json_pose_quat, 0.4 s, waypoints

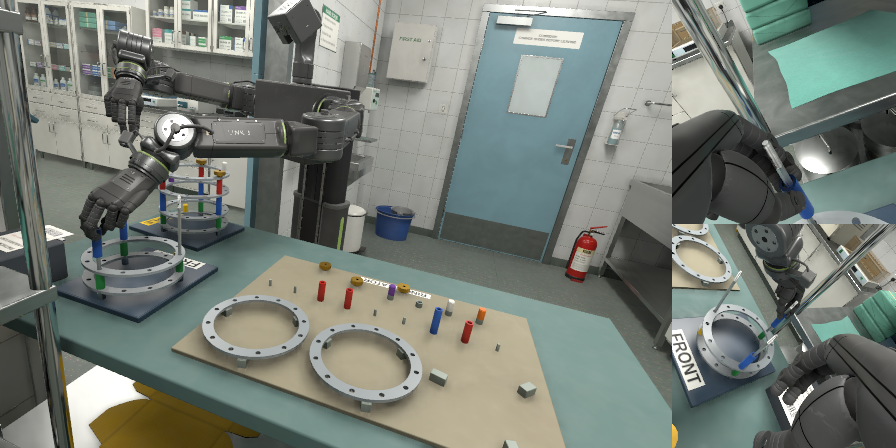R 581 7 260, 0 0 -100, 64 77 0, 30, tips 13 18 105, 19 60 106, 6 61 105, -9 34 55, -18 33 50. L 747 244 138, 23 -28 -93, -86 -50 -6, 6, tips 13 -31 104, 19 -49 105, 5 -50 104, -9 -36 47, -18 -35 43. Base. Camera 968 892 400, -76 -57 -33, -63 77 13
{"right": {"position": [0.581, 0.007, 0.260], "rotation": [0.001, -0.339, -0.941, -0.001], "gripper": 0.030, "thumb": [0.013, 0.018, 0.105], "index": [0.019, 0.060, 0.106], "middle": [0.006, 0.061, 0.105], "ring": [-0.009, 0.034, 0.055], "little": [-0.018, 0.033, 0.050]}, "left": {"position": [0.747, 0.244, 0.138], "rotation": [0.063, 0.849, -0.495, 0.172], "gripper": 0.006, "thumb": [0.013, -0.031, 0.104], "index": [0.019, -0.049, 0.105], "middle": [0.005, -0.050, 0.104], "ring": [-0.009, -0.036, 0.047], "little": [-0.018, -0.035, 0.043]}, "base": [0.000, 0.000, 0.000]}

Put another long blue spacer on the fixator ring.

{"right": {"rotation": [-0.004, -0.343, -0.939, -0.002], "index": [0.019, 0.061, 0.105], "middle": [0.006, 0.060, 0.105], "little": [-0.017, 0.033, 0.050]}, "left": {"position": [0.747, 0.244, 0.113], "rotation": [0.059, 0.850, -0.495, 0.170], "gripper": 0.000, "thumb": [0.014, -0.039, 0.101], "index": [0.018, -0.043, 0.103], "middle": [0.005, -0.046, 0.103], "little": [-0.017, -0.034, 0.043]}}
